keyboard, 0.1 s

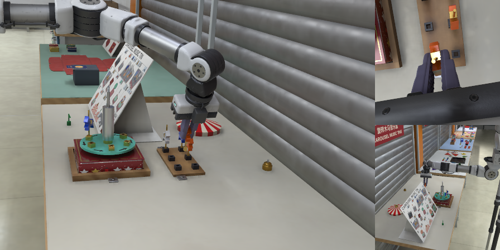R 27 396 1128, -15 91 39, 93 -1 37, 11. Base. Camera 509, 2 31 95, 100 -7 0

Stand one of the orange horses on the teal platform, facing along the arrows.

> a21 r8 s4 q2 x11
